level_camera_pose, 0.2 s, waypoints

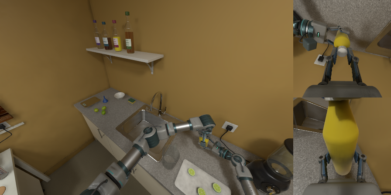R 438 722 443, -53 29 80, 68 -42 60, 58. L 401 612 412, 36 91 23, -82 19 54, 28. Base. Camera 1752, 0 57 82, 100 0 0
R609680361447529580568458560058 L600653353536591523418519554028 B500500500

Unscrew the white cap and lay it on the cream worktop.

R609680361447529580568458560044 L601653353537590522407534513000
